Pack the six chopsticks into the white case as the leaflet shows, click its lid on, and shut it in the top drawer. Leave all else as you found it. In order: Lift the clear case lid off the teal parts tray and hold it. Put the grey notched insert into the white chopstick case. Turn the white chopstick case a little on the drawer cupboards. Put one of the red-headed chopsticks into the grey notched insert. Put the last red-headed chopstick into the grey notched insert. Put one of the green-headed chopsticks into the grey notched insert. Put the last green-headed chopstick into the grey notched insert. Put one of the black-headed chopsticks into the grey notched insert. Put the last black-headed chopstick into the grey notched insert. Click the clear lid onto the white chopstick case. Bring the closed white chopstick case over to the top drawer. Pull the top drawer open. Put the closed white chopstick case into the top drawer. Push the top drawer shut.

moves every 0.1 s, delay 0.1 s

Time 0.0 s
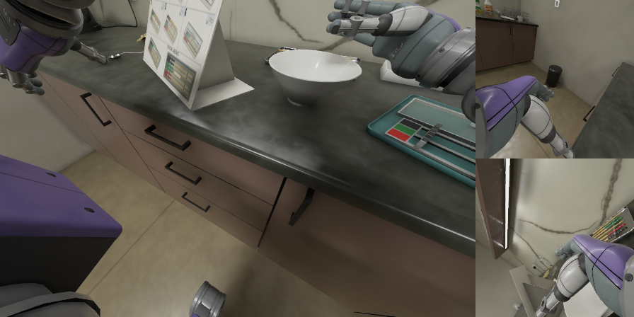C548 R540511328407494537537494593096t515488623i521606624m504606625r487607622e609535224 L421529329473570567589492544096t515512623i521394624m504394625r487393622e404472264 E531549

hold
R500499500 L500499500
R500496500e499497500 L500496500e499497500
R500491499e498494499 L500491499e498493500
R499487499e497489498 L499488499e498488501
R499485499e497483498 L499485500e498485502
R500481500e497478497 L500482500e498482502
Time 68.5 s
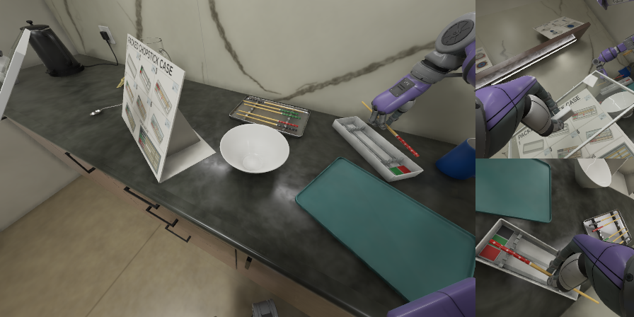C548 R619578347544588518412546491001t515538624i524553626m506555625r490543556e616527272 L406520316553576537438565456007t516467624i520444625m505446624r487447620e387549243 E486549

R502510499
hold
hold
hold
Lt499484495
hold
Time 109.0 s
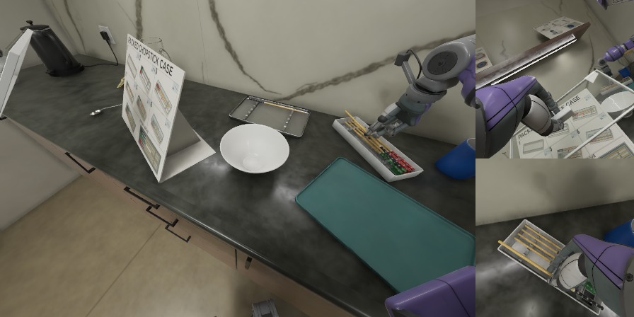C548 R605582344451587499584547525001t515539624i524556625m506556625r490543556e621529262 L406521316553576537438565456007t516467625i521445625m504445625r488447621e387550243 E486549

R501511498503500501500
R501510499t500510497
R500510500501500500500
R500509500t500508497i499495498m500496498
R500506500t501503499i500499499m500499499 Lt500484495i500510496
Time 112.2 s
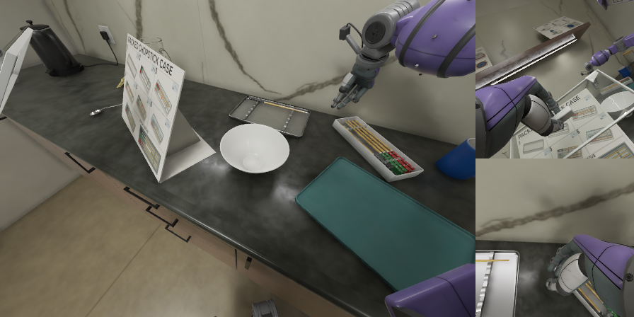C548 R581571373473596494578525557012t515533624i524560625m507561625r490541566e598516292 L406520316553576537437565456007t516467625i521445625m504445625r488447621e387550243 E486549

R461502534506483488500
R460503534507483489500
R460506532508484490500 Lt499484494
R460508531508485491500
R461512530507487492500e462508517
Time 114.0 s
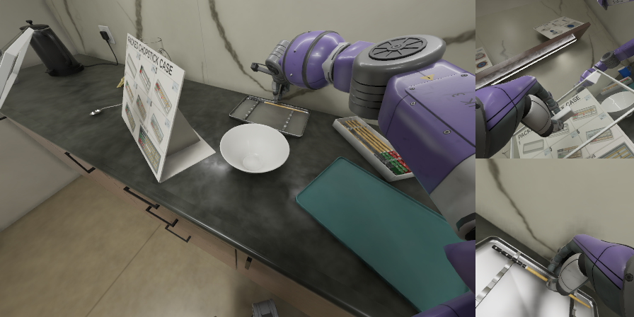C548 R543586405504600508545491589012t515533624i524560625m507561625r490541566e559528310 L406520316553576537438565456007t516467624i521445625m504445624r488447621e387549243 E486549

hold
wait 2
R499507501
R499513501501501500500
R499515501
R500511501
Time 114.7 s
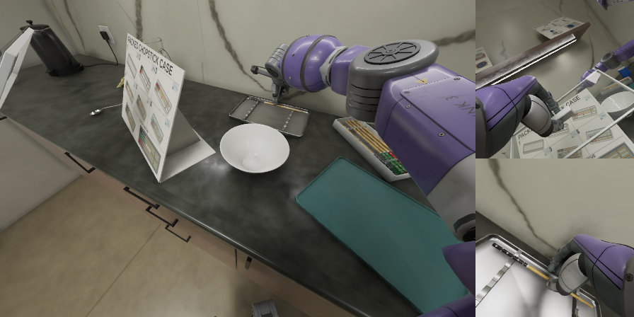C548 R543590406504599509546490588012t515533624i524560625m507561625r490541566e558530310 L406520316553576537438565456007t516467624i521445625m504445624r488447621e387549243 E486549

R500507500
hold
hold
Rt500501501i500498501m500497500
Rt500504501i500496501m500495500
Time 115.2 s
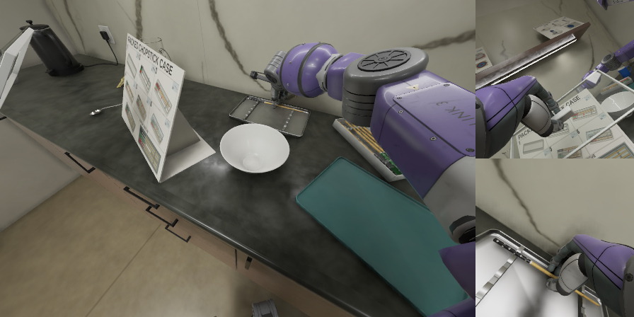C548 R543592406504599509546490588012t515533624i524560625m507560625r490541566e557532310 L406520316553576537438565456007t516467624i521445625m504445624r488447621e387549243 E486549

Rt500504500i500495500m500495500
Rt500506500i500493500m500494500
Rt500506500i500493500m500494500
Rt500502499i499498499m500499499
Rt500506498i498497498m499498498r500500499
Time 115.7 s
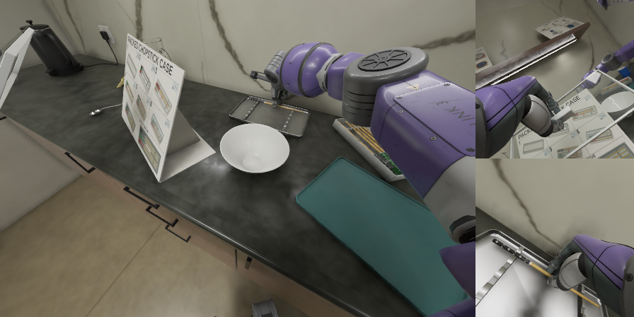C548 R543592406504599509546490588002t515537626i525554627m507555627r490541566e557531310 L406520316553576537438565456007t516467624i521445625m504445624r488447621e387549243 E486549

Rt501511496i498496497m499496497r500500497
Rt501513495i499495497m499495497
Rt502512496r500500497
Ri499493498m500494497r500500497
Rt501511496
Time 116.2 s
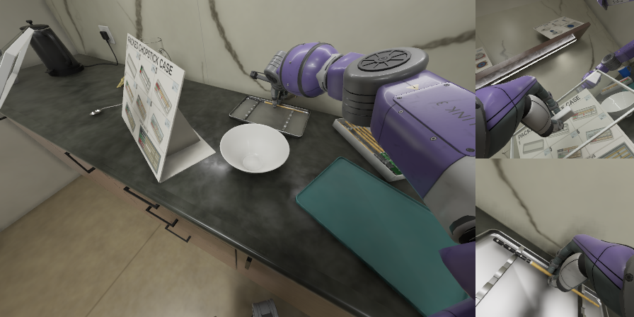C548 R543592406504599509546490588001t515538624i524555625m506555625r490541562e557531310 L406520316553576537438565456007t516467624i521445625m504445624r488447621e387549243 E486549

Rr500500497
R500498500
R500489500t501512496m499494498r500501497
R499480498
R496477489499499500500
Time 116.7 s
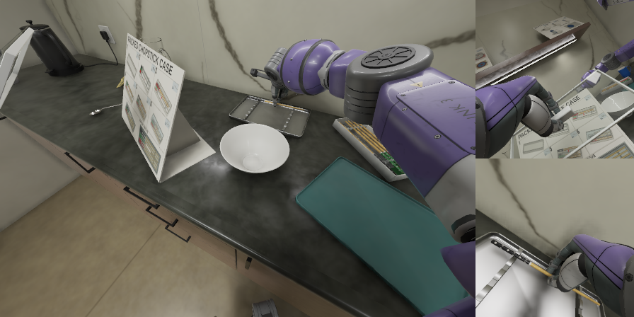C548 R543588406504599509546490588001t515538624i524554626m506554625r490542558e559529310 L406520316553576537438565456007t516467624i521445625m504445624r488447621e387549243 E486549

R494478478498497500500r500501498e526474494
R493481464496494501500
R495485455493490502500
R501486452488483503500
R510488454483477503500
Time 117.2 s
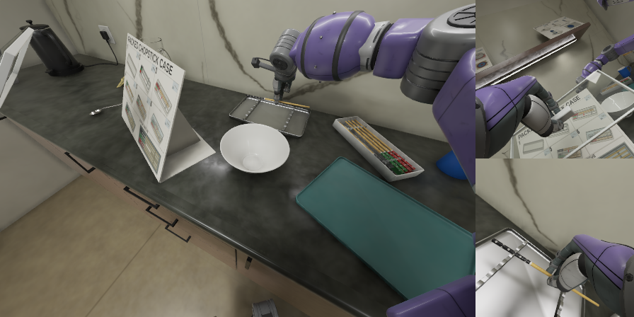C548 R540578386502600500531500595001t515538624i524554626m506554625r490542556e579517304 L406520316553576537438565456007t516467624i521445625m504445624r488447621e387549243 E486549

R519489459480471502500e537492480
R525491467480468500500
R529492472482466498500
R532494476484464496500
R534496479488464495500
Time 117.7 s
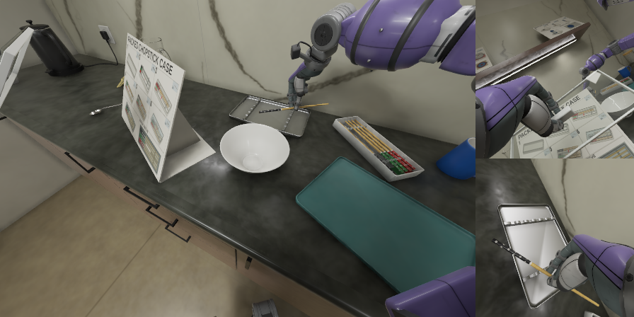C548 R554573367514595471475532591001t515538624i524554626m506554625r490542556e593516296 L406520316553576537438565456007t516467624i521445625m504445624r488447621e387549243 E486549

R535497480492463495500
R537498481496462497500e519503486
R538499482500462499500e524505480
R539499483504462503500e528507474
R540501483506463506500
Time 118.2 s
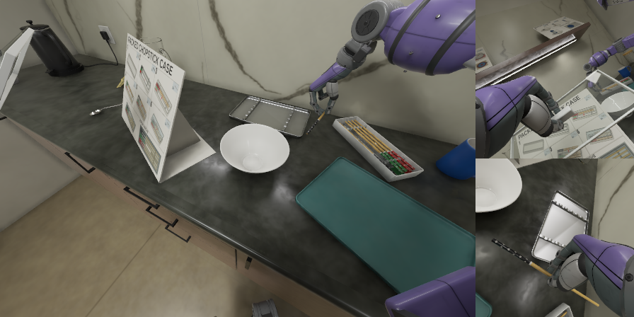C548 R575572358534593486423536553001t515538624i524554626m506554625r490542556e605520286 L406520316553576537438565456007t516467624i521445625m504445624r488447621e387549243 E486549

R541502484506464509500
R542504484506465513500
R545505484505466516500
R547507483503468516500
R543510482502474514500
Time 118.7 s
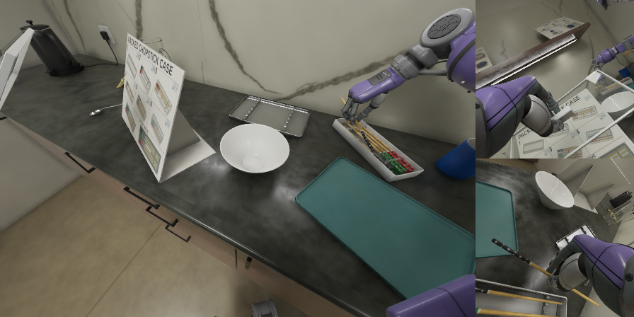C548 R597575349510599511401511497001t515538624i524554626m506554625r490542556e614526276 L406520316553576537438565456007t516467624i521445625m504445624r488447621e387549243 E486549

R537513483500481510500
R523515488499489505500
R509514495 Lt499484495i499510496m500502499r500503498
R503509499500499500500
R501504500
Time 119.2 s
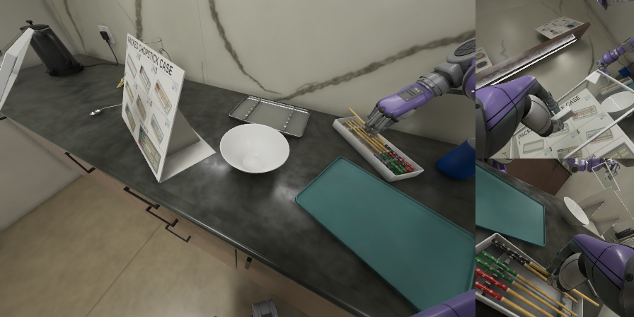C548 R608581344497599513402500479001t515538624i524554626m506554625r490542556e613529278 L406520316553576537438565456007t515467624i521445625m504445625r487447620e387549243 E486549

hold
hold
R500506500
R501511500500501500500 Lr501501499
R501512500501501500500
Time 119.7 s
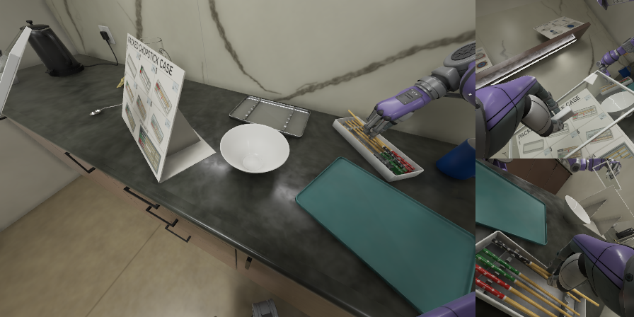C548 R608584344497599513402500480001t515538624i524554626m506554625r490542556e613530278 L406520316553576537438565456007t515467624i521445625m504445624r487447620e387549243 E486549

R500510499
R500509500
R500508500t501509497i498495498m500496498
R500505500t500503499i499498499m500498499
Rt500499500i500501500m500501500
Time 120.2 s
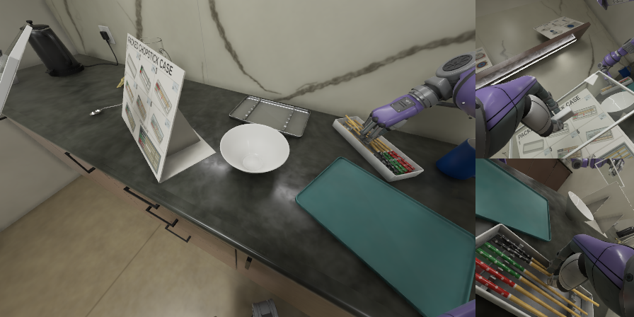C548 R608588344497599513402500480002t515537624i524554626m507554625r490542556e613531277 L406520316553576537438565456007t515467624i521445625m504445625r488446620e387549243 E486549

Rt500499500i501502500m500502500
Rt500499500i500502500m500502500
Rt500498500i500503500m500503500
Rt500496500i500504500m500504500
Rt500497500i500504500m500504500r500499502
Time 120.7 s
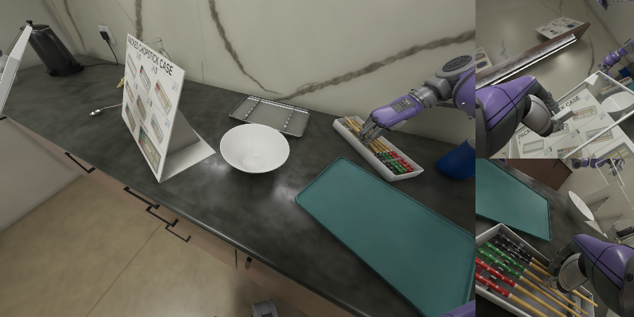C548 R608588344497599514402500480008t515534624i524558626m507558626r490542556e613531277 L406520316553576537438565456007t515467624i521445625m504445625r488446620e387549243 E486549

Rt500499500r500499505
Rr500498506
Rr500498506 Lt500484495m501503499r500501500
Rr500499505
hold
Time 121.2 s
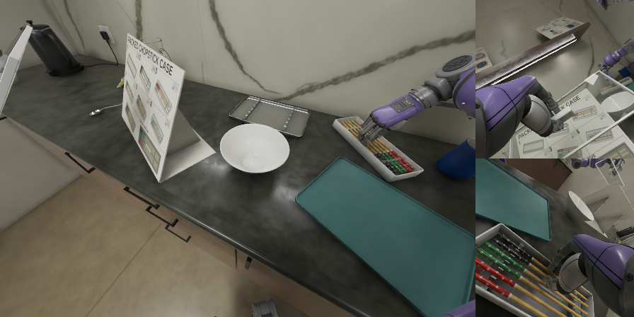C548 R608588344498599514402500480012t515533624i524560626m507561626r490540564e613531277 L406520316553576537438565456007t515467624i521445625m504445625r488446621e387549243 E486549

Rr500500502
Rr500500501
R500499500t500498500i500502500m500502500 L500499500500499500500
R500490500t500492500i500508500m500508500 L500493500500495500500
R499480500t500491500i500509500m500508500 L501486499500489500500
R493474500e503488497 L502478498500483500500
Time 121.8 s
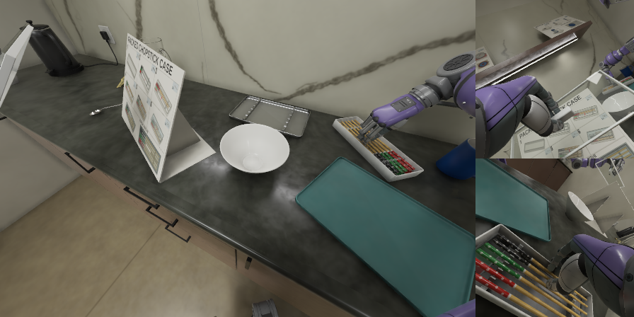C548 R608585344498599514402500480020t515529625i524565626m507565626r490540566e614530277 L406518316551576540440564453007t515467624i521445625m505445625r488445621e386549241 E486549

R485472500499502501500 L502473499501478500500
R474472503499504504500 L503472499501477500500
R465473508498507506500 L503474499500479500500
R460474513498510508500 L502480500500484500500
R459478516498512510500 L501487500501490500500
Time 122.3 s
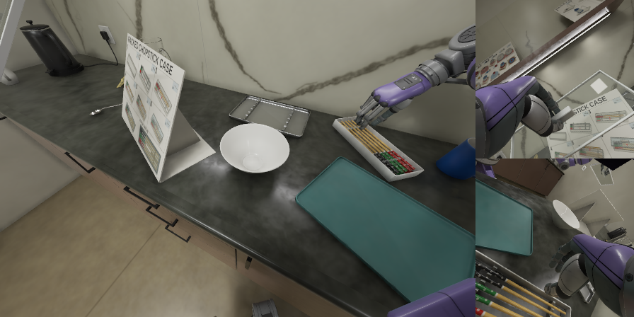C548 R595570346493599512401494488030t515524624i524570626m507569626r490540566e614526276 L406505316531577556461564434007t515467624i521445625m505445625r488445621e382544234 E486549

R459480519499513512500 L500493500501495500500
R459481521499515513500
R460483522500516514500
R460486523501516515500
R459488523502517516500
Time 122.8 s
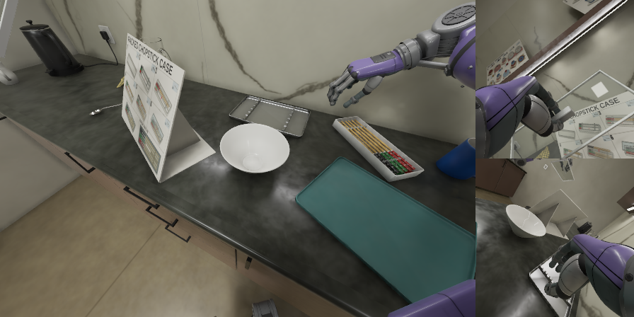C548 R572560357474595515405472515030t515524624i524570626m507569626r490540566e613526278 L406502316527576559466565432007t515467624i521445625m505445625r488445621e382543233 E486549

R459489522503518516500e503501497 Lt501485495r500503499
R458491521505519516500
R458493519506519516500
R460498513506517514500
R463501506506515511500
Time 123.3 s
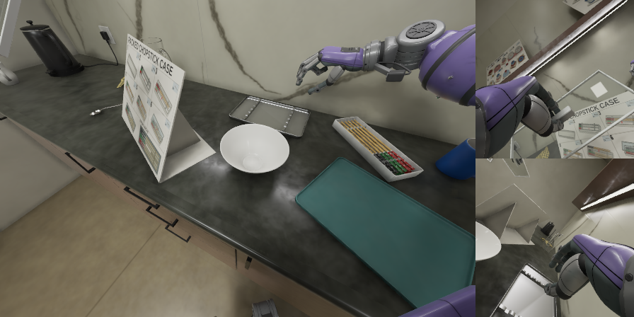C548 R548554369455583533427445540030t515524624i524570626m507569626r490540566e613529277 L406503316528576559466565432007t516467624i521445625m505445625r487446621e382543233 E486549

R474503499505510507500e502509497
R483504495503505504500e502508497
R492503496 L501500500
hold
hold
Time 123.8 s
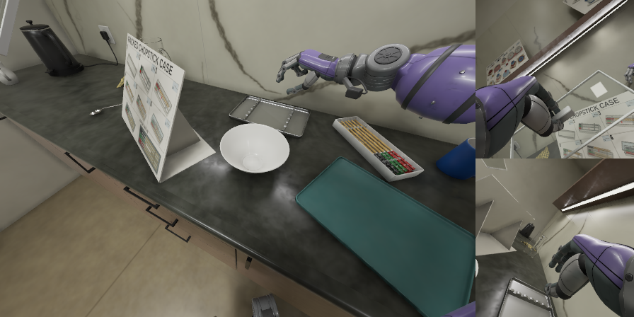C548 R538555369453577543438436546030t515524624i524570626m507569626r490540566e614531276 L407502316528576558466565432007t516467624i521445625m505445625r487446621e382543233 E486549

hold
hold
B499498494
B497495484
B495490473
B493486462
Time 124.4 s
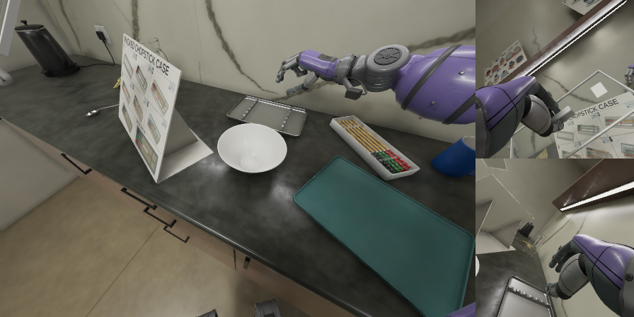C548 R538555369453577543438436545030t515524624i524570626m507569626r490540566e616531274 L407503316528576558466565432007t516467624i521445625m505445625r487446621e384543234 E486549

B491482452
B489479444
B488477438
B486475432
B485473425
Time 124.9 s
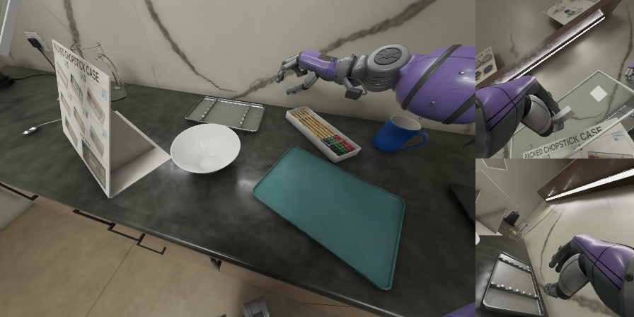C548 R538555369453577543438436545030t515524624i524570626m507569626r490540566e618531272 L407502316528576558466565432007t516467624i521445625m505445625r487446621e385543236 E486549

B484472422
B484472421
B484473422
B485474425
B486474428
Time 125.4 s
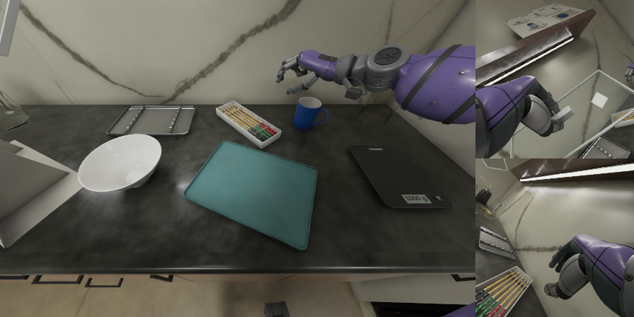C548 R538555369453577543438436545030t515524624i524570626m507569626r490540566e618531272 L407502316528576558466565432007t516467624i521445625m505445625r487446621e384543236 E486549

B487476435
B488478441
B490482449
B492485457
B494488467
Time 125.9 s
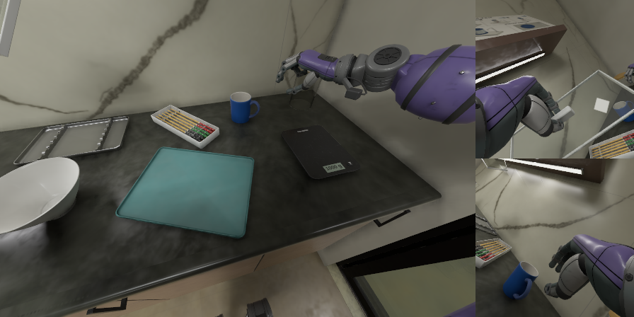C548 R538555369452577543438436545030t515524624i524570626m507569626r490540566e616531274 L407502316527576558466565432007t516467624i521445625m505445625r487446621e383543235 E486549

B496492478
B498496489
hold
hold
hold
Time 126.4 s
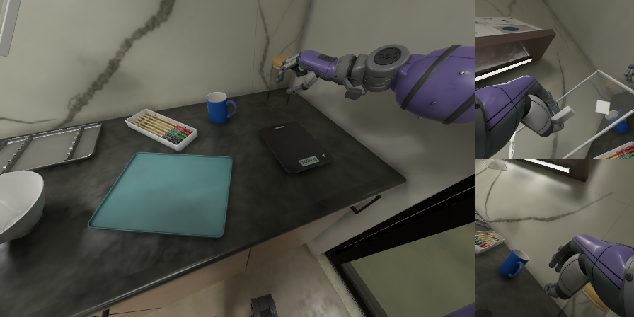C548 R538555369453577543438436545030t515524624i524570626m507569626r490540566e614531276 L407502316528576559466565432007t516467624i521445625m505445625r487446621e382543233 E486549

hold
L501501501
L503508507498500501500
L507516514496501502500
L511524521493502503500
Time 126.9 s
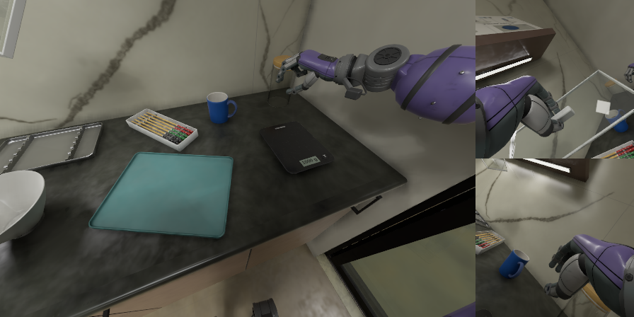C548 R538555369453577543438436545030t515524624i524570626m507569626r490540566e614531276 L407505318527578557465563431007t516467624i521445625m505445625r487446621e383544235 E486549

L513531527492502505500
L515535530491502505500
L516538531490502505500
L515537531491502506500
L515538531491502506500
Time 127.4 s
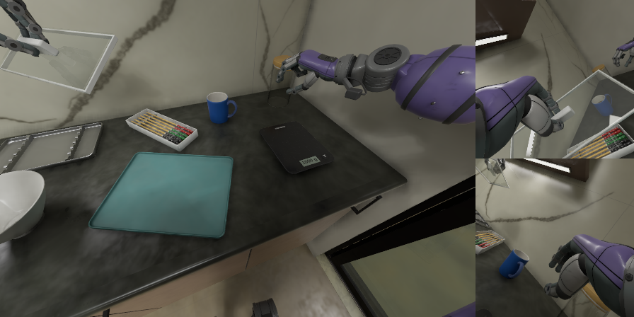C548 R538555369453577543438436545030t515524624i524570626m507569626r490540566e614531276 L415524333522588542457547423007t516467624i521445625m505445625r487446621e388546246 E486549

L516539531491502505500
L516539531491502505500
L515540530491502506500
L515540530492502506500
L515540529492502506500
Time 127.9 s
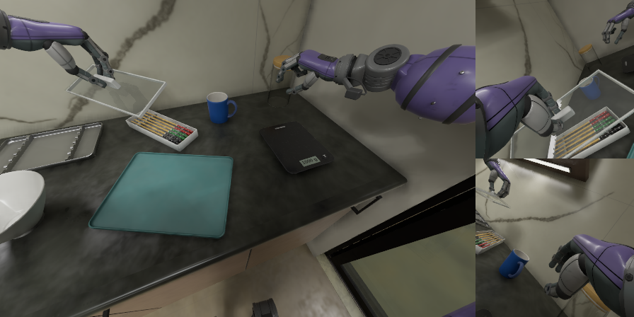C548 R538555369453577543438436545030t515524624i524570626m507569626r490540566e614531276 L423545349514596525450528418007t516467624i521445625m505445625r487446621e398548259 E486549

L514541528492502506500
L513541526493502505500
L512541523494502504500
L508539515496501503500
L503533507
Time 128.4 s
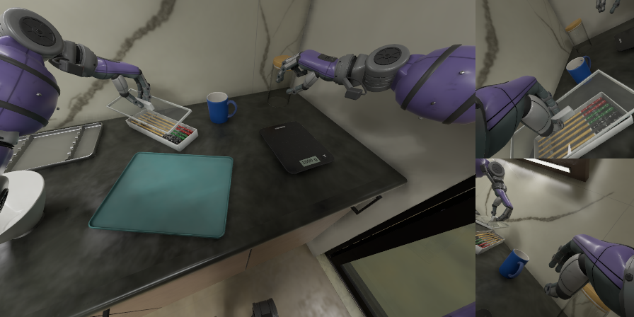C548 R538555369453577543438436545030t515524624i524570626m507569626r490540566e614531276 L430568362506599511444512418007t516467624i521445625m505445625r487446621e410549270 E486549

L501527502500500501500
L500518501
L500509500
L500502500
hold
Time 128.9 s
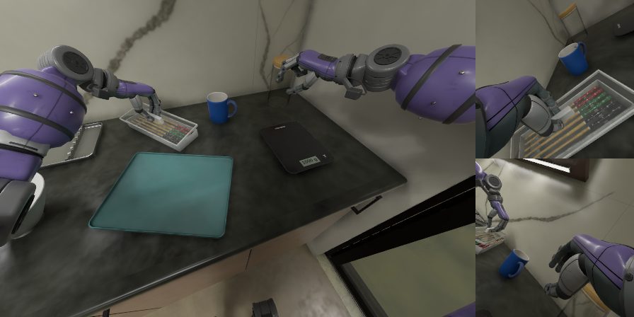C548 R538555369453577543438436545030t515524624i524570626m507569626r490540566e614531276 L430579363504599511444511418007t516467624i521445625m505445625r487446621e411553269 E486549

hold
L500502500500501500500
L499505500
L499508500499501500500
L499509500
L501506502
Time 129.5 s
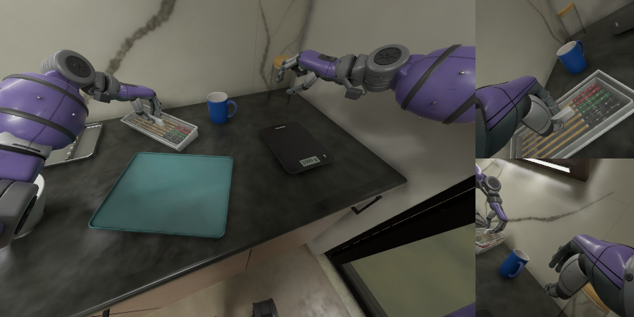C548 R538555369453577543438436545030t515524624i524570626m507569626r490540566e614531276 L430582363505599510443511419007t516467624i521445625m505445625r487446621e411554269 E486549

L503502505
L504499506499500501500m500504498
L503500506
L503500505499500501500
L502500504498500501500
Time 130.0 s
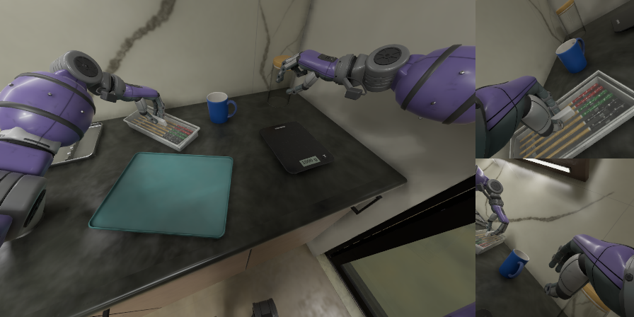C548 R538555369453577543438436545030t515524624i524570626m507569626r490540566e614531276 L431583366503600508443509418007t516467624i521445625m504445625r487446621e415552272 E486549

L502501503496500502500
L502502503495500504500
L502502502495500504500
L501501502496500503500
L499500502
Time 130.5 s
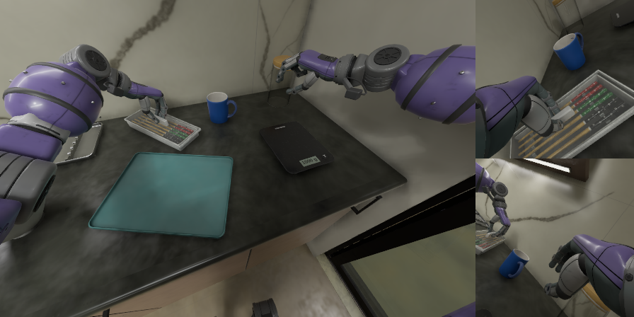C548 R538555369453577543438436545030t515524624i524570626m507569626r490540566e614531276 L432583367498600500443499418007t516467624i521445625m504445625r487447621e420547277 E486549

L497501502499500500500
L496501503
L496501503
L497501502499500499500
hold
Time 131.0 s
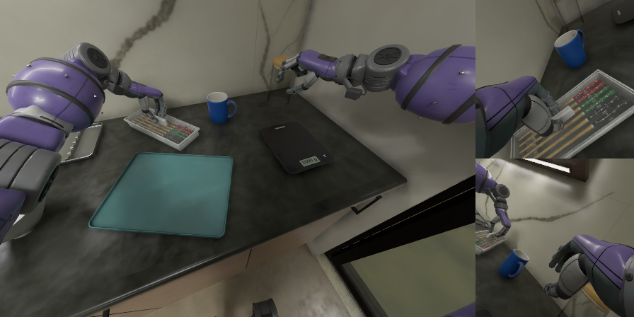C548 R538555369453577543438436545030t515524624i524570626m507569626r490540566e614531276 L430584368499600498443498418007t516467624i521445625m504445625r487447621e422544279 E486549

hold
L500501500
hold
hold
L500502500
L500504500
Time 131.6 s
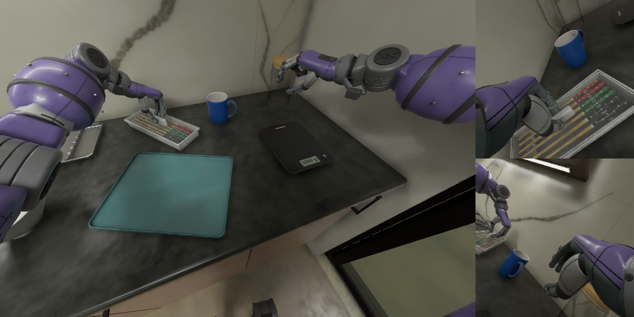C548 R538555369453577543438436545030t515524624i524570626m507569626r490540566e614531276 L430584368499600498443498418007t516467624i521445625m504445625r487447621e422544279 E486549

L500505500
L500507500
L499509500
L499511500
hold
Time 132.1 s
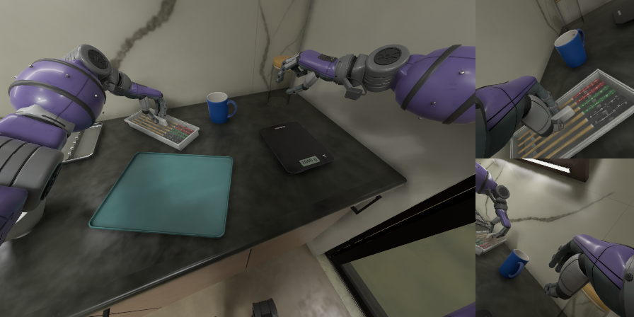C548 R538555369453577543438436545030t515524624i524570626m507569626r490540566e614531276 L430585369499600499442499418007t516467624i521445625m504446624r487447620e422545279 E486549

hold
L499512500
L499514500
L499516500t501482494i499508497r500500501
L499517500
L499517499
L499516500
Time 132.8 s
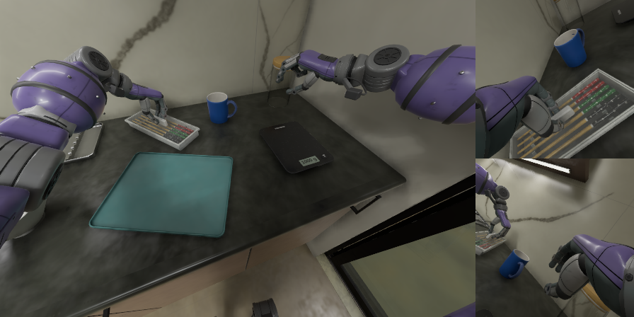C548 R538555369453577543438436545030t515524624i524570626m507569626r490540566e614531277 L430585369499600499442499418007t516468624i521446624m504446624r487447621e422545280 E486549

Lr500502499
hold
L499515500
L499511500
L499506500
L499501500
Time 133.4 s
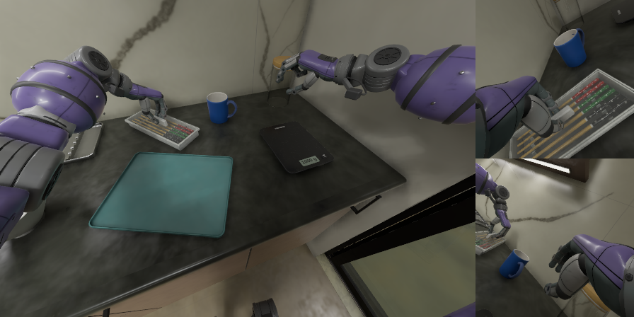C548 R538555369453577543438436545030t515524624i524570626m507569626r490540566e614531276 L430585368499600499442498418007t516467624i520445625m504446624r487447621e422545279 E486549

L499496500
L499491500
L500487501
L501486500
L501489500
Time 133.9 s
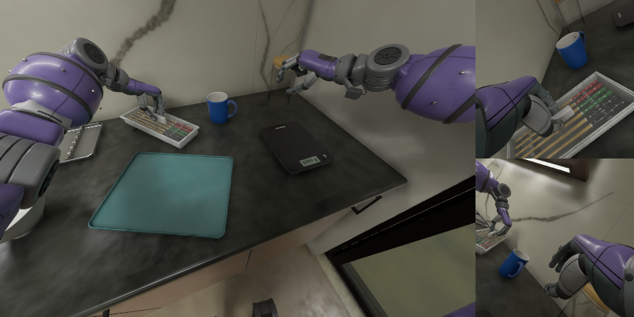C548 R538555369453577543438436545030t515524624i524570626m507569626r490540566e614531276 L430581368499600498443498418007t516467624i520444625m504445624r487447621e422543279 E486549

L500492500
hold
hold
hold
R495499497503498498500t501503500i499498500m500498500 L500488500
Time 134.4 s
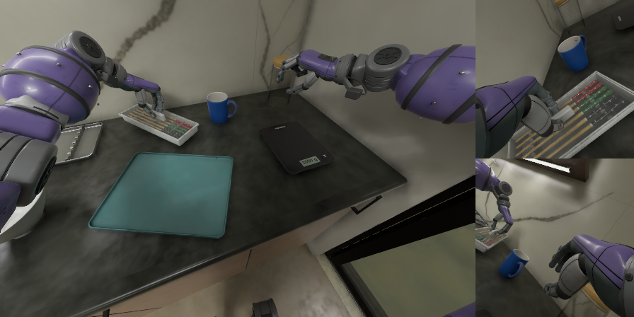C548 R538555369453577543438436545030t515524624i524570626m507569626r490540566e614531276 L430579368499600498443498418007t516467624i520444625m504445624r487447621e422542279 E486549

R488497494506495495500t501508499i499496500m500496499r500500499 L499477498
R477495490511490490500t500503500i500499500m500499500r500500501 L494473487500499500500e481497490
R466493486517486486500t499500500i500499500m500499500 L489475474500498500500e466507480
R459489482524484482500t500497500r500500501 L487478462500497499500
R456485479530483480500 L489477454500495499500
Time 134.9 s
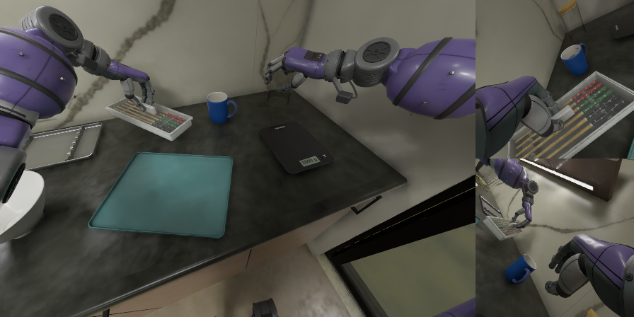C548 R524552364459573555419444515024t515527624i524567626m507567625r490540566e612529279 L427567358499600499445498417007t516467624i520444625m504445624r487447621e410543272 E486549

R460483479531486482500 L492478449499494500500
R469484483529491486500 L496480449499493500500
R480487489522496491500 L499481449500492499500t500484495i500511496m500504498
R488491492514499495500e497482500 L501481449500492499500
R494494495509500497500e499485499 L502481448499491499500
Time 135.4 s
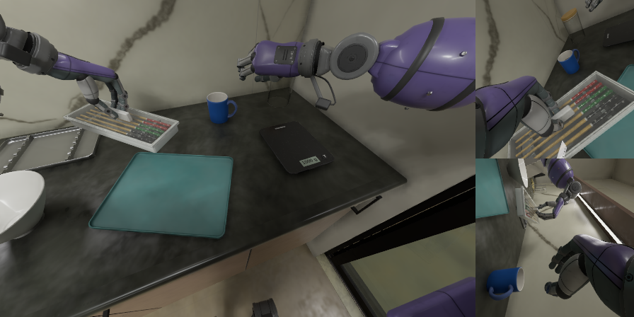C548 R509543357465552578408467481025t515526624i523567626m507566625r490540566e609522282 L425556331499600500457499410007t516467624i521444625m504445624r487447621e393548253 E486549

R496496496506501499500e501496499 L504481449499491499500
R497498495505502500500e501506500 L506481448499490499500
R499498495505503501500 L508481449500489499500e483489470
R501499495503505502500 L510483454500489500500
R503501495501508505500 L512483459499489500500
